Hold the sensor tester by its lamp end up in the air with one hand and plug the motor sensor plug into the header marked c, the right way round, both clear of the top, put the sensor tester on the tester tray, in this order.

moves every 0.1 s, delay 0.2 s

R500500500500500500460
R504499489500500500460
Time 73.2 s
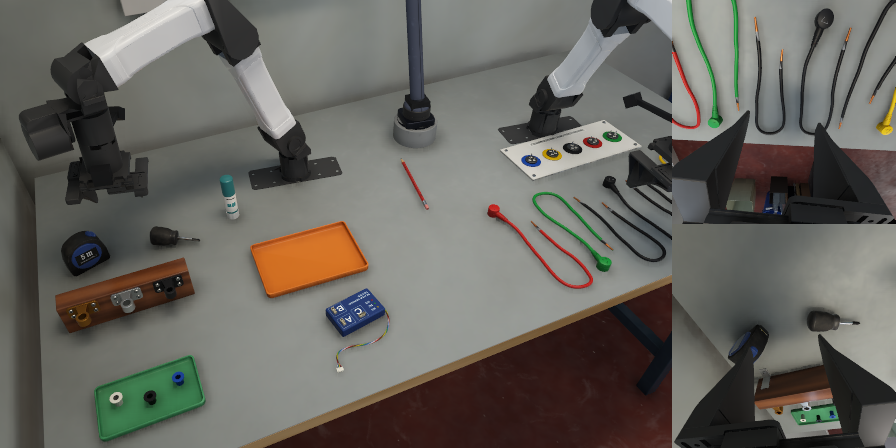C543 R403661442499600501597500524075 L639661449499600501597501526075

R510499473499501500463
R519496454498501500500
R527495438497501501500
R535495432496502501500
R542496433496503500500
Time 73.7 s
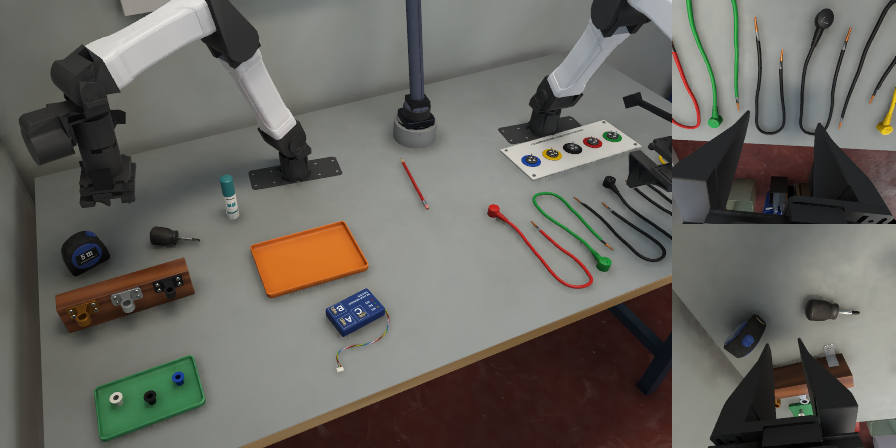C543 R405660435498600499597502525032 L639661449499600501597501526075

R547498437497504499500
R549499440497505498500
R553502444497506498500
R557506448497506498500
R561508450497505498500
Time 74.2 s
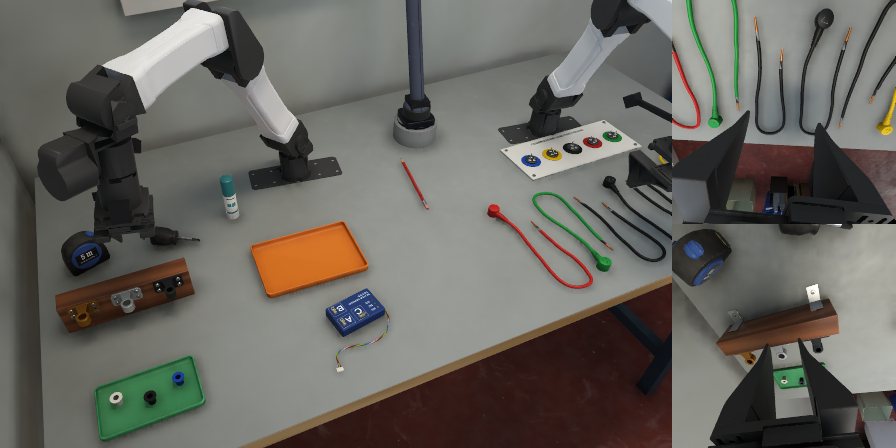C543 R421657407496600492596507527032 L639661449499600501597501526075

R563510450495505498500
R563512450494505498500
R563517454494505497500
R564521456494505497500
R565526459494505496500
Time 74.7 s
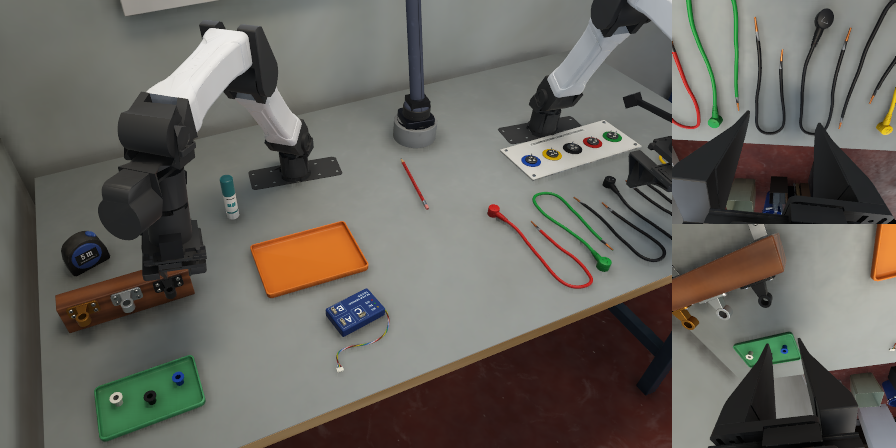C543 R441658392497599487596506527032 L639661449499600501597501526075

R569531463
R571536469496504496500
R573538473497504496500
R573539477497504495500
R573540482498504495500
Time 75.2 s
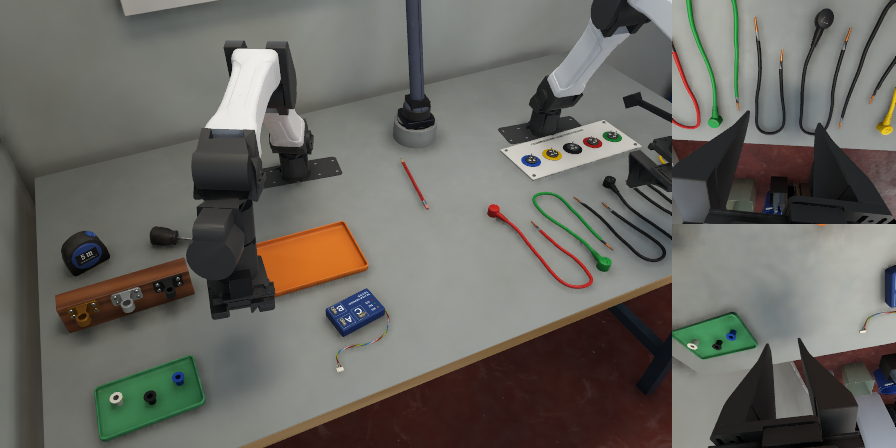C543 R465666379500598482597505526032 L639661449499600501597501526075

R571539485498504495500
R565536489498504495500
R557531491498504496500
R541526494
R525520495
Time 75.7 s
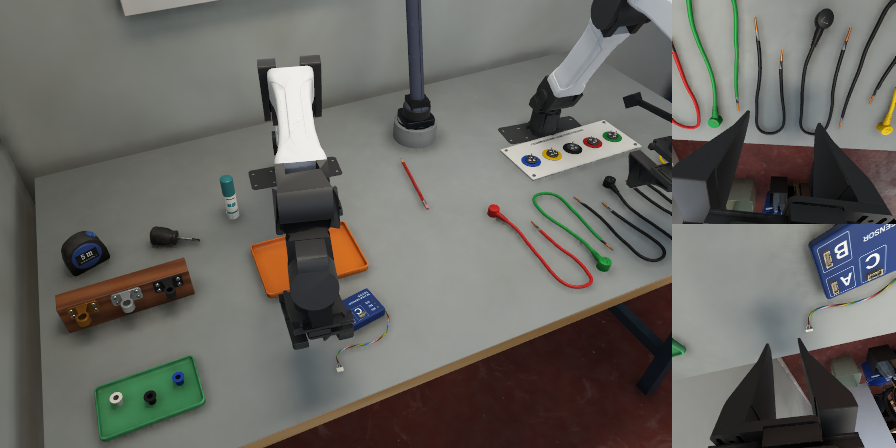C543 R491676374504598479597501526032 L639661449499600501597501526075

hold
R504514499501503499500
hold
hold
R500512500
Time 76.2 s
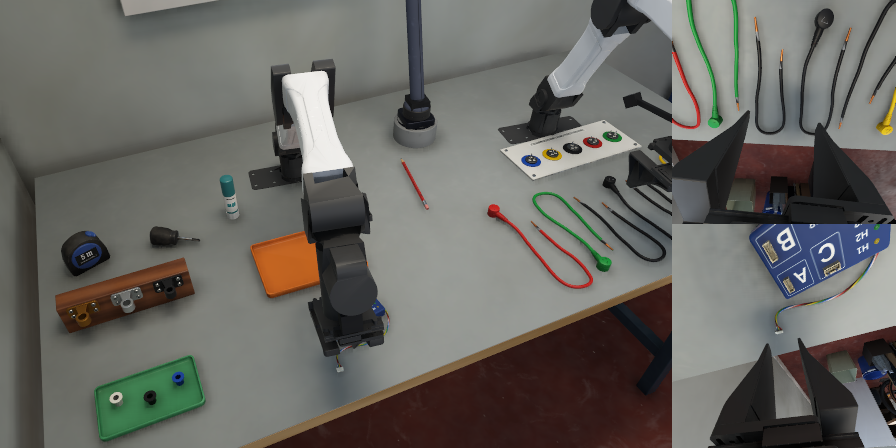C543 R499679373506597476597500524032 L639661449499600501597501526075

R498513495501502500500
R495516490500503500500
R495521490501503500500
R494524491502503500500
R495522493502502500500
R496518495502502500500
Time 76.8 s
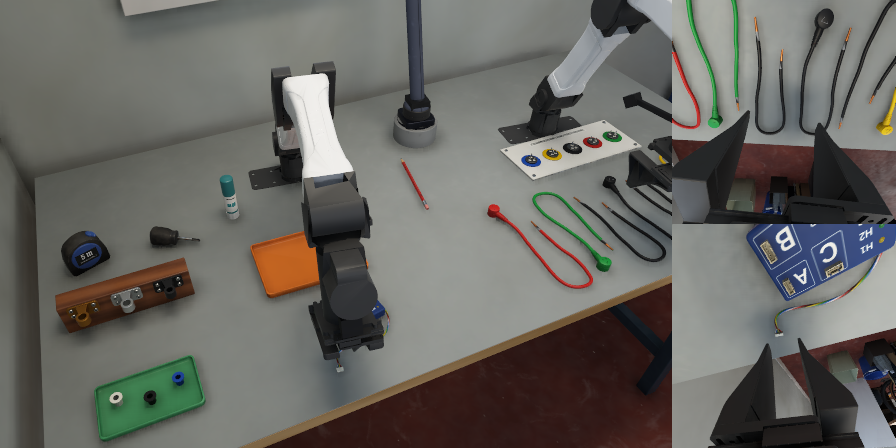C543 R499681372506597477597500523032 L639661449499600501597501526075

R497515496
R498514496501502500500
hold
hold
hold
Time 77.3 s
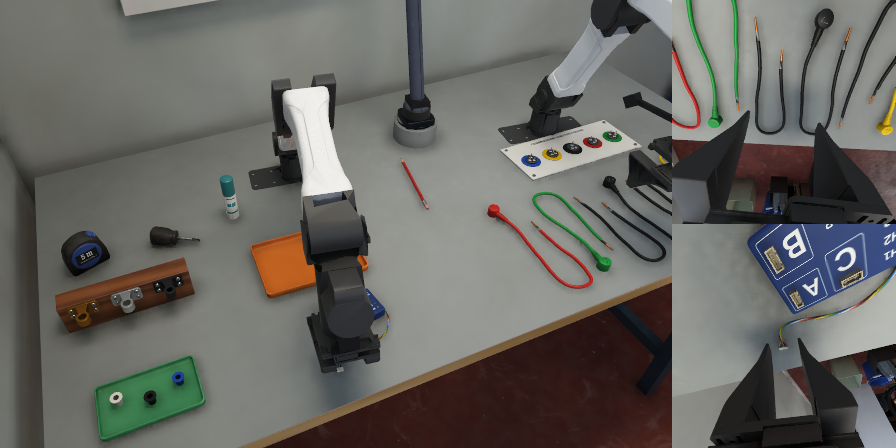C543 R498685372505598479598499522032 L639661449499600501597501526075

hold
hold
R499507495500501500468
hold
hold
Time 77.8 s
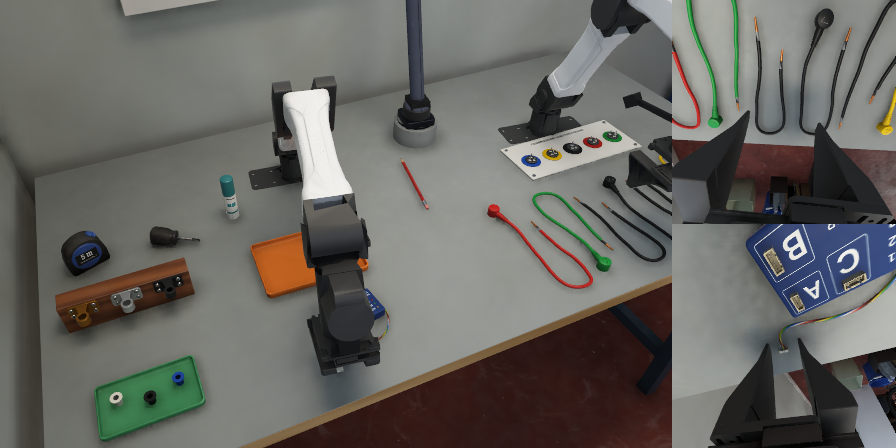C543 R498687372505598480598499522032 L639661449499600501597501526075

hold
R498507497
hold
hold
R498504496500501499528
R499501495499501499500
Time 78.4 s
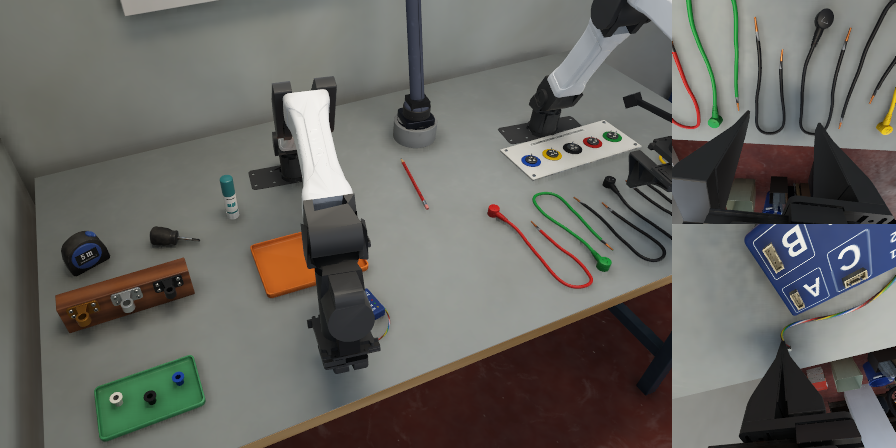C543 R498686371505598480598499522000 L639661449499600501597501526075

R499500491497501499500
R500501487
R500503486
R500507487
R499513494500501500500
